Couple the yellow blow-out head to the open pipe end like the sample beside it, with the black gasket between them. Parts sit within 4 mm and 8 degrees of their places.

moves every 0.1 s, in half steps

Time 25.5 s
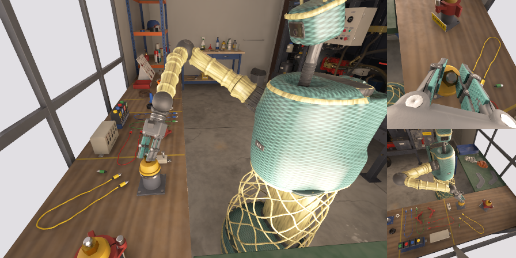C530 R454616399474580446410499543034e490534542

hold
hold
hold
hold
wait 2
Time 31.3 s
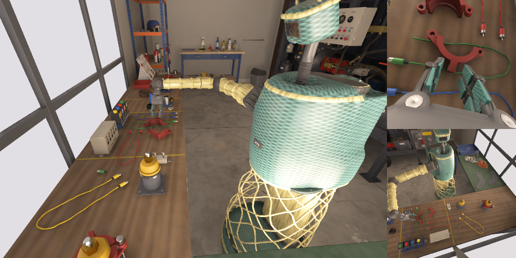C530 R436648554496586450400500507044e556601606

R500532500
R500518500
R501508498
hold
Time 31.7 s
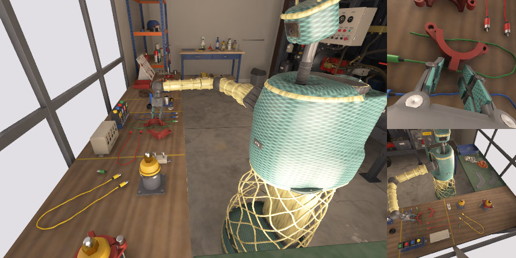C530 R435652554496586450400500507044e556601606

hold
R501498496501498498463
hold
hold
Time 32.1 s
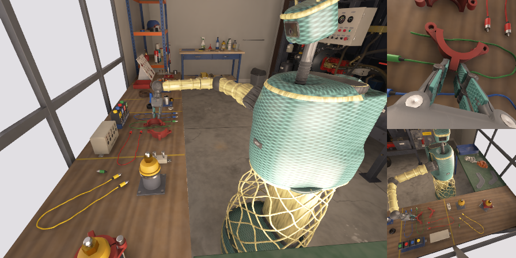C530 R435652554497587450400501507015e555601606

hold
hold
hold
hold
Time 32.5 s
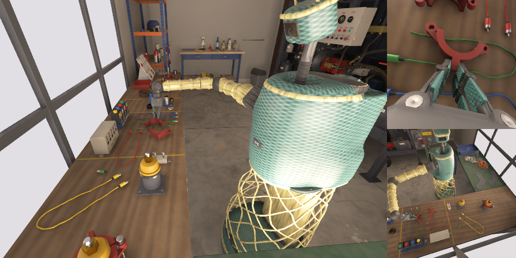C530 R435652554497587450400501507016e555601606

hold
hold
R503500497
R503500500
hold
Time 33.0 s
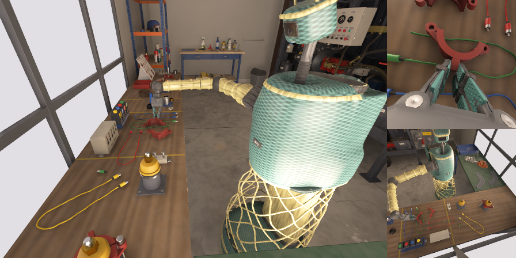C530 R435652554497587450400501507016e555601606

hold
hold
R501486498
R502470494
R505454473499500502500
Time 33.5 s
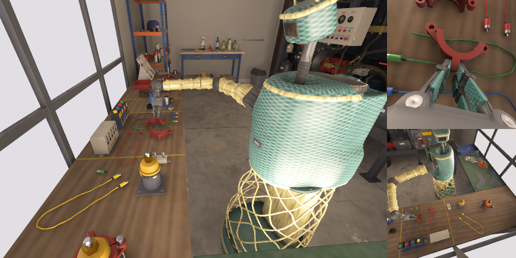C530 R435650554497587451400501507016e555601606

R510444448499500502500
R513442424
R516446405500498500500
R518450397502496501500
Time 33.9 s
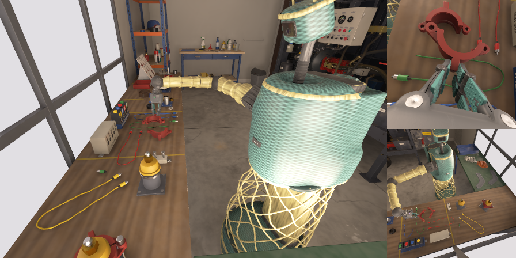C530 R437639541497588452400500507016e553598606

R518454394503494500500
R518458394
R516464395501496498500
R516468395502494501500
